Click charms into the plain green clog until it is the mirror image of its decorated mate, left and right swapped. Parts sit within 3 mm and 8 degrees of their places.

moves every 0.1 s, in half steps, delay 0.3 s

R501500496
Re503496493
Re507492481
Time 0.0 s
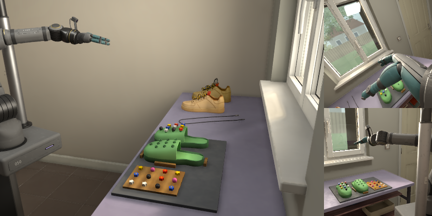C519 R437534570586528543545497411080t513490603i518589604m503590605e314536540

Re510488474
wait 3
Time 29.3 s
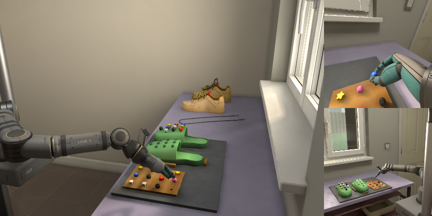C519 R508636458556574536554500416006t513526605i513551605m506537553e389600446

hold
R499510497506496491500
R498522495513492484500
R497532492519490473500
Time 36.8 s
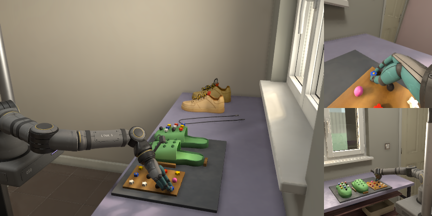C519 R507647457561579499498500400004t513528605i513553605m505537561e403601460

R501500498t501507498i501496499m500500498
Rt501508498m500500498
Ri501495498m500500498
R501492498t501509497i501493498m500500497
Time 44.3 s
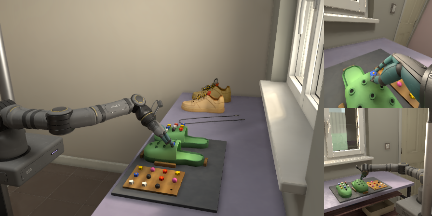C519 R510629505559580512520500402006t513527605i513554605m505537556e412593478

R497474525i500506500
R495480539i500504500m500500505e506498524
R498496538
R498510523m500500504
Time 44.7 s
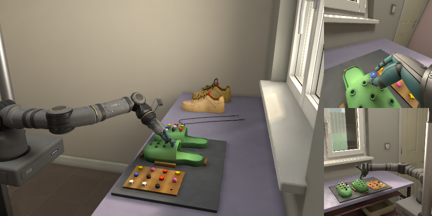C519 R510626506559580512520500402017t513519605i513561606m505537557e412592478

R499522508
R499530502
R499534502
R502542501
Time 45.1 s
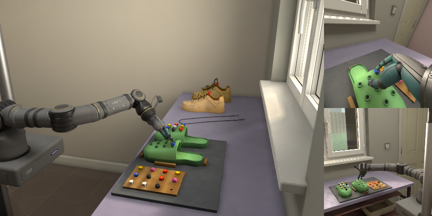C519 R510626511559580512520500402021t513516605i513563605m505537562e413592482

R504540501
hold
hold
Ri495499501
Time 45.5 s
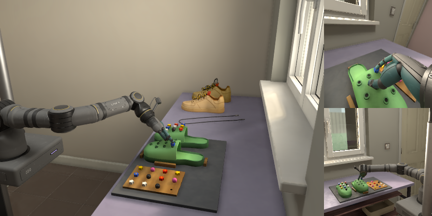C519 R509627511561578511519498402022t513516605i516564605m505537562e413592482

hold
R506530500
R506504500i494499501
R506474500i494499500
R503464493507502505500i494499500
R493462480504504501500i495499499e497488486
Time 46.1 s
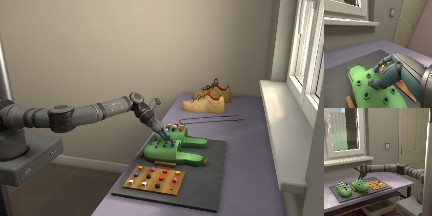C519 R509627511562578510519497402021t513516605i516563605m505537562e413593482

R477476450502506501500i500500499
R465496424501508503500i501500500
R456518403501510503500i501500500
R454538398501512503500e462514416
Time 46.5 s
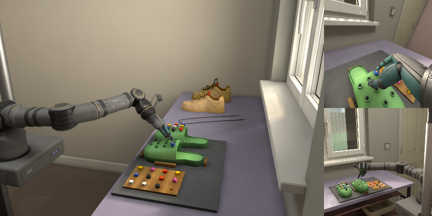C519 R509623511560579511519499402021t513516605i511563606m506537562e413590481

R458562404501512503500e463530425
R464578417501512503500e470540445
R474582440499512504500
R482576463499510504500
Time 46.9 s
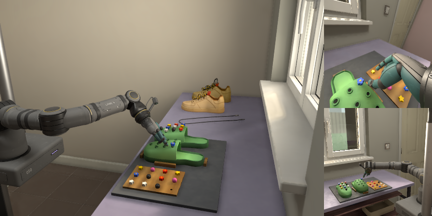C519 R503624497560580508513500401021t513516605i512563606m506537562e409590469

R491556484499508502500
R496534494
R499516497500504500500
hold
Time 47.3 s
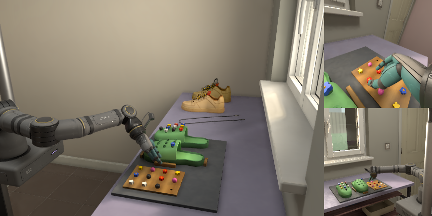C519 R498637485559581504507500400021t513516605i512563606m506537562e405596462

hold
R500500500
hold
R502502501t500504500i500496500
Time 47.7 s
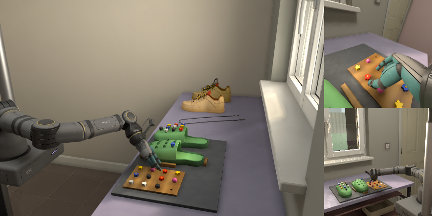C519 R498642484559581502504500400021t513516605i512563606m506537562e405598462

R511510500t500506500i500493500
R522520500
R525528501t500505500i500493500
R522530500t500505500i501493500
R511522500t500505500i501493500
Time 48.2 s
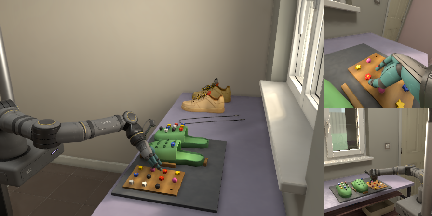C519 R499643484559581502504500400015t513519605i512559606m506537562e405598463

Rt500505500i501493500
Rt500505500i500498500
Rt500503499i500495498
Rt500507498i501491497m500500499
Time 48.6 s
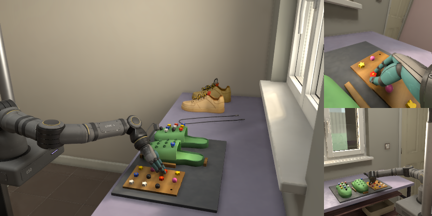C519 R502647485559581502504500400006t513525605i513552606m506537562e407600466

Rt501508497i502489496m500500497
hold
R502498501m500500497
R502484501t500508498m500500497
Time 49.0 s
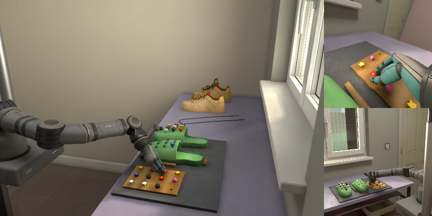C519 R502647485559581502504500400005t513526605i513550606m506537562e407600466

R502466501500498500500i501491497e498492495
R501440503500494500500e495482490
R502420507500490500500m500500497
R507402520500488500500
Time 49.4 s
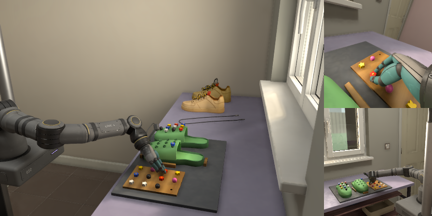C519 R502646485559581502504500400004t512526604i514550605m506537558e407600466

R513400537500486500500
R523410561500486500500m500500498
R530426578501486498500e526470553
R536452596501484498500e529486567
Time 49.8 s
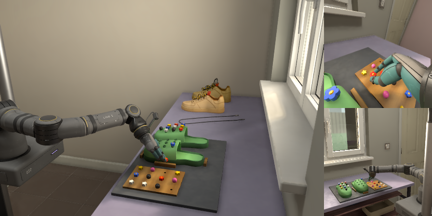C519 R503633487558581505509500400005t512526605i513549605m506537555e406596465

R537474603501484498500t501509497m500501499e533498580
R539496603501484498500
R535514597501486498500
R528524577500486500500
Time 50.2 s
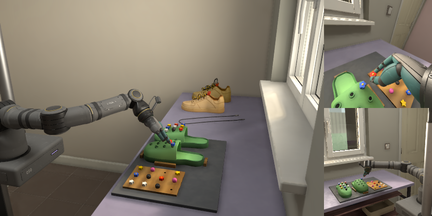C519 R508622500558581511518500402005t512526605i513549605m506537554e410590472

R519528555500488500500
R511520528
R505514510501496498500
hold
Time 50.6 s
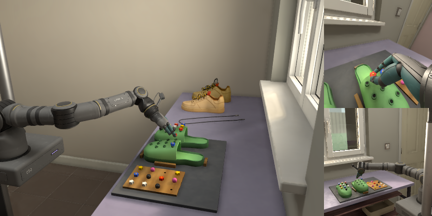C519 R513624516557581515526500403005t512526604i513550605m506538553e414590486

hold
hold
hold
hold
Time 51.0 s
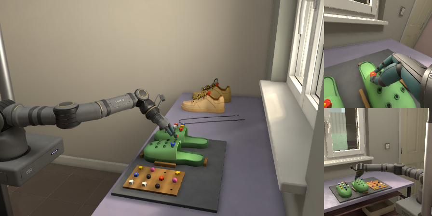C519 R514626519557580517529500404005t512526604i513550605m506538553e415592489

hold
R499496497
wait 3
R501502498
R503506499
R503512499
R500514500
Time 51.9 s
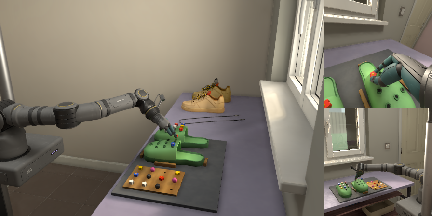C519 R514626519557580517529500404005t512526604i513550605m506538553e415591488

R498510499
hold
hold
R499500497
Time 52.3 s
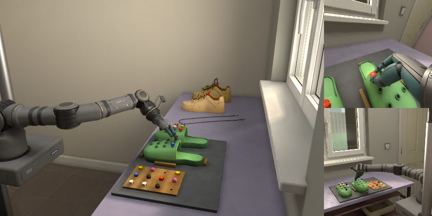C519 R515628519557580517529500404005t512526604i513550605m506538553e415592489

hold
Rt501506498i501494498
R501500498501500498500t500502500i500498500
R501500498501500496500t500499500i500501500
Rt500499500i500501500
Rt500498500i500502500
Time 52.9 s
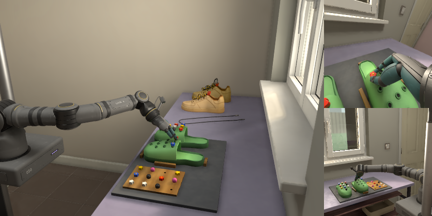C519 R514628519557580517529500404005t513526604i513550605m506538553e415592489

Rt500498500i500503500
R498496499t500494500i500508500m500500501
R497486501t500490500i500511500m500501503
R497476507t500493500m500499505
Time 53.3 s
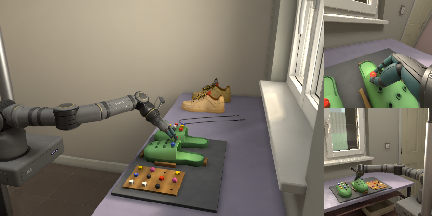C519 R514628519558579517529500404008t513524604i513551606m506538553e415593488

R494476526m500500505
R492482542m500500505e504500529
R491496539m500499504
R494510526m500499504
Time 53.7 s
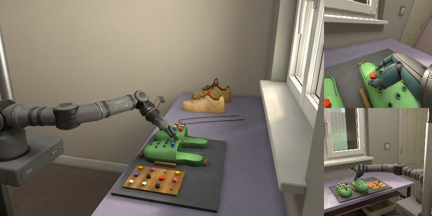C519 R514627519558579517529500404021t512516604i513561606m506538556e415592488

R496522509
R499530504
R499536502
R502544501
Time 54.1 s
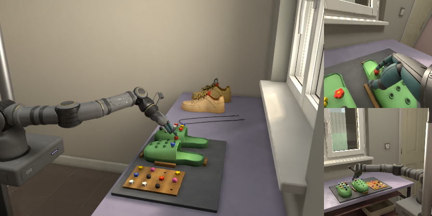C519 R513626525558579517529500404022t512515604i513563606m506537561e415592492

Ri497500500
hold
R506538500i495500500
Ri494500500
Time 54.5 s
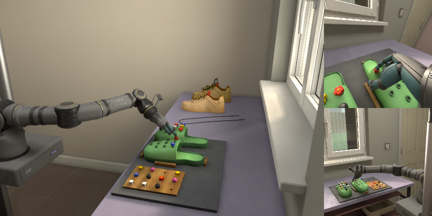C519 R512627525560578516528498404022t512515604i516563605m506537562e415593492

hold
R506532502i493500500
R506504502
R504474500i493500501
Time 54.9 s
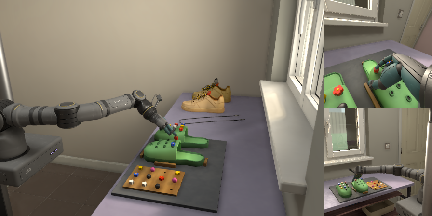C519 R512627525561578515528497404022t512515604i516563605m506537562e415593492

R504462491506496507500i493499501
R499458476505492504500
R496466445502486501500i500499500e488494431
R494476416502484501500i501499499
R494488390500482500500
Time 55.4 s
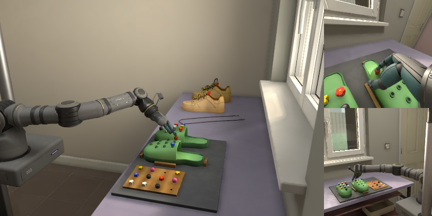C519 R513625526559579517529499404023t512515604i511564606m506537562e415591492

R494496379500480500500
R494506377500480500500
R494516379502480501500e453516406
R492530383502482501500e451526416
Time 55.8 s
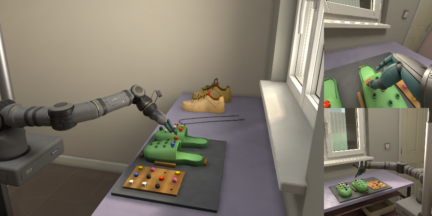C519 R513620514557579522537500407022t512515604i512563605m506537562e413590479

R492546388500480500500e452534425
R494564399500480500500e453534439
R497580415500480500500e464544456
R497580441500482500500
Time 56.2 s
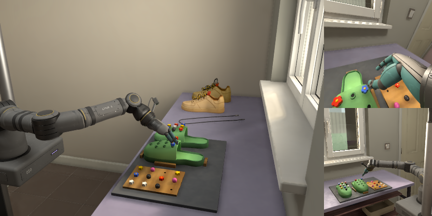C519 R512622494553579529548500412022t512515604i512563605m506537563e405592462

R497574463500482500500
R498554482500486500500
R498536493500490500500
hold
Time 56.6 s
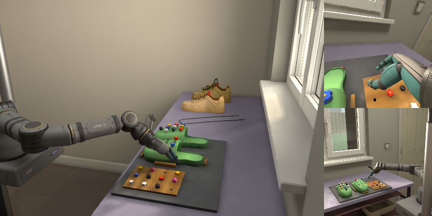C519 R511634480550579535557500418022t512515604i512563605m506537563e398598454

R501506498
hold
hold
hold
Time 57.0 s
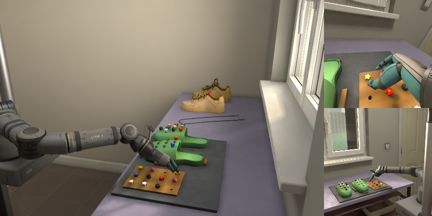C519 R511642477547579538563500422022t512515604i512563605m506537563e397601452

hold
hold
R500500500
R499500502
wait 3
R510510506t500503500i500497500
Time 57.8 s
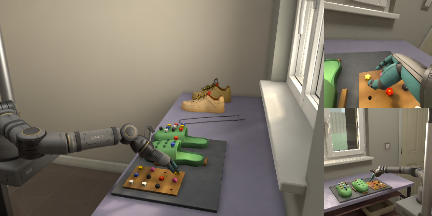C519 R511642477547579538563500422022t512515604i512563605m506537563e397601452

R519520512t500505500i500495500
R522530515
R516532513t500504500i500495500
R508522507t500504500i500495500
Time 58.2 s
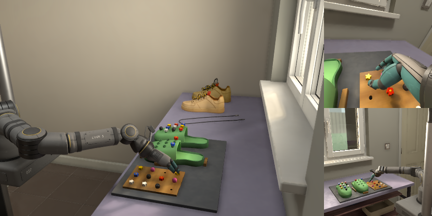C519 R512643478547579538563500422020t512516604i512562605m506537562e397601453

Rt500504500i500495500
Rt500504500i501495500
R501500498t500505500i501495500
Rt500505500i501495500
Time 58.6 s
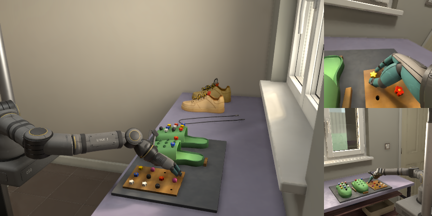C519 R514647480547580538563500422012t513521604i512556605m506537562e400603456

Rt500505500i501495500
Rt500504500i500498500
R500498500t500505499i500496499m499500499
R500484500t500508497i501493497m500500497
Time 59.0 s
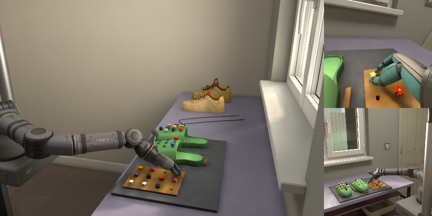C519 R514647480547579538563500422007t513524605i513551606m506537563e400603456

R502466501t500505498i501495498
R500438506500494500500t500506498i501494498m500500497
R500416515500490500500t500506499m500500497e500470496
R498402538499486502500
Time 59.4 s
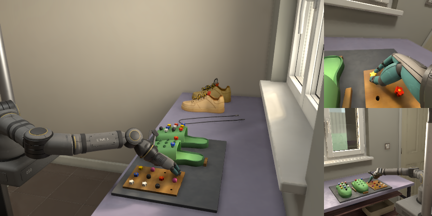C519 R515646480547580538563500422005t513526605i513550605m505537561e400603456

R497398561499484502500
R497410589499484502500
R497430606500484500500
R496458614500484500500e528482537
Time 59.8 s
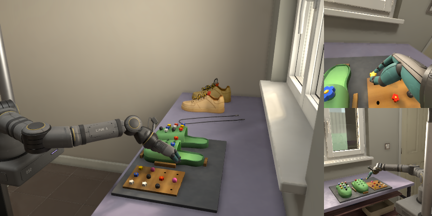C519 R514633484545580540567500426005t513525605i513549605m505537558e400598456

R496484610500484500500e525496535
R497510585500486500500
R499524558500488500500
R500526528500490500500
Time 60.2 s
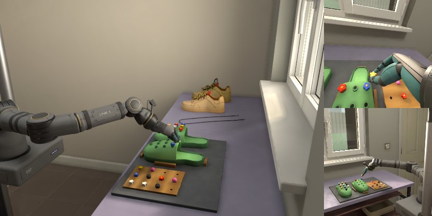C519 R514622501541580544574500432005t513526605i513550605m506537558e404592460

hold
R500506500
R499502497500500500500
R499500497
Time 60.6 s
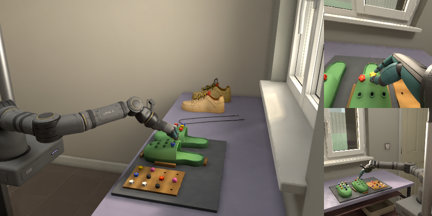C519 R513625511537580546578500437005t513526605i513550605m506537558e406593464

hold
hold
R501500498
R499504497
R499508497
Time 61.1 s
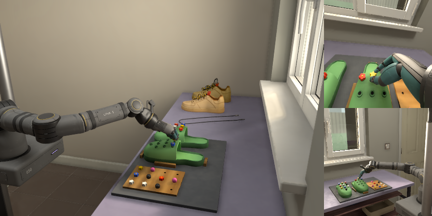C519 R513626511537580546578500438005t513526605i513550605m506537558e406593464

R499512497
hold
hold
hold
hold
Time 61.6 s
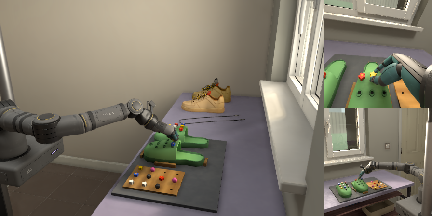C519 R513627511537580546578500438005t513526605i513550605m506537558e406594464

R498500499503500499500t500503499i500497499
R498500499503500497500t499500500i500499500
Rt500499500i500501500
Rt500498500i500502500
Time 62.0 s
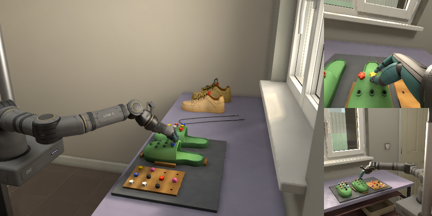C519 R513628511537580547578500438005t513526605i513549605m506537557e406594464

R500498500t500498500i500503500
R500496500t500497500i500503500
R499486502t500493500i499509500m500500502
R494478504t500492500i499511500
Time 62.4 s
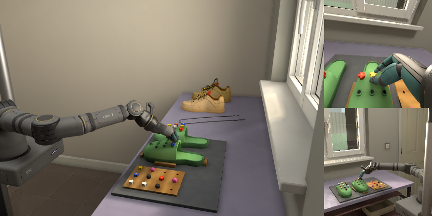C519 R513628511538579548578500438007t513524605i513551605m506537558e406595463

R480476518
R468484528i500505500m500500502
R469496529t500499500m500500503e495504491
R480510518
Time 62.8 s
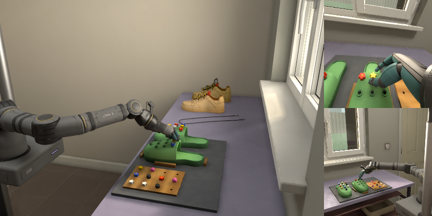C519 R513626511538579548578500438017t512518605i513558606m506537559e406594463

R493522508
R497530501
R498536499
R500544500
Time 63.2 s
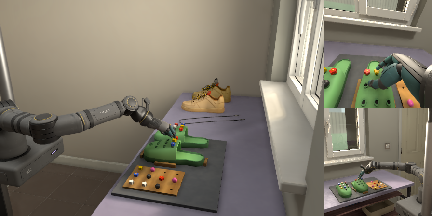C519 R508625516538579548578500438022t512515605i513563606m506537562e405594462

R502542501
hold
Ri496499500
hold
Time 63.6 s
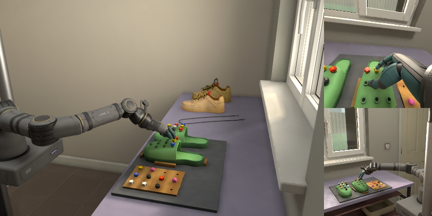C519 R508626515540578547578497438022t512515605i515564605m506537562e404595461

Ri495499501
R505532504
R505504504i494499501
R503474503
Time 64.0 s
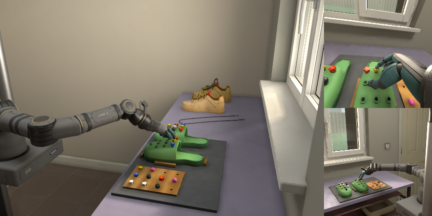C519 R508627515542578547578496438022t512515605i517563605m506537562e404595461

R496468494503508510500i494499500
R482470480502518507500i495499499
R459486456500528504500i500500499e479490472
R439504435499536504500i501500500e467498457
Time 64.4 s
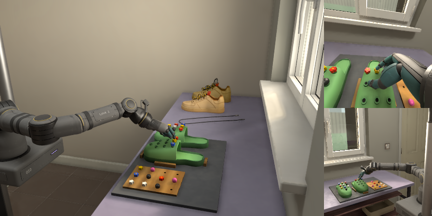C519 R508625516539579547578498438022t512515605i512563606m506537562e405594461

R424518414499540504500e454504443
R415526404498542506500e446502440
R413534399498542506500e440506440
R411538399498544506500e441506447
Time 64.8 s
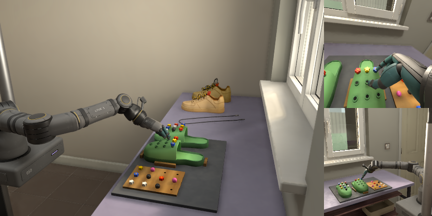C519 R502623508544580540567500426022t512515605i512563605m506537562e402591458

R410542400499544504500e440510451
R412544401498544506500e438508454
R414546402498544506500e441512460
R417548405498544506500e445512465
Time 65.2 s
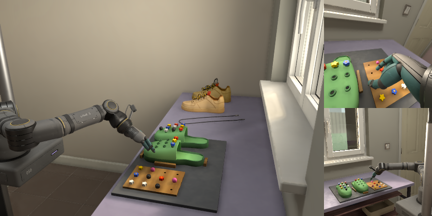C519 R487629491551581528547501412022t512515605i512563606m506537562e393592448

R428546420498544506500e459514478
R443542437498540506500e478516489
R464532460499532504500
R481522477499522504500
